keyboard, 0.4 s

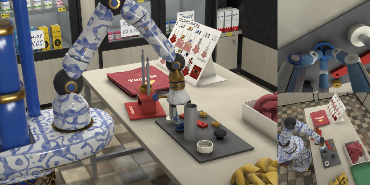R 137 802 1654, 7 100 0, 57 -4 82, 8, tips 0 -11 146, 11 6 146, -11 6 146. Camera 851, -1 37 93, 100 4 0

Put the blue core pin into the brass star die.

> r66 w2 q1 x8
